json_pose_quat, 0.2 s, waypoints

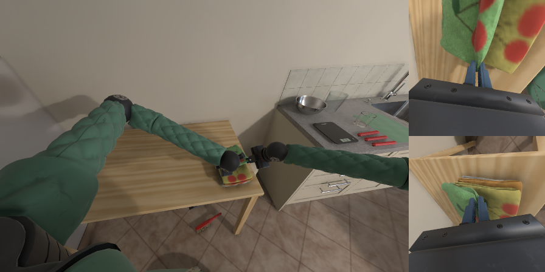R 710 -93 915, 36 42 -84, -75 -41 -52, 7. L 633 51 915, 50 17 -85, -76 -40 -52, 7. Base. Camera 147 20 1554, 73 19 -66, 25 -97 0
{"right": {"position": [0.710, -0.093, 0.915], "rotation": [0.281, -0.837, 0.466, -0.056], "gripper": 0.007}, "left": {"position": [0.633, 0.051, 0.915], "rotation": [0.210, -0.817, 0.508, -0.173], "gripper": 0.007}, "base": [0.000, 0.000, 0.000]}

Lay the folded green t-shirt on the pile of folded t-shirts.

{"right": {"position": [0.698, -0.100, 0.904], "rotation": [0.301, -0.832, 0.461, -0.071], "gripper": 0.006}, "left": {"position": [0.621, 0.044, 0.903], "rotation": [0.231, -0.810, 0.505, -0.188]}}
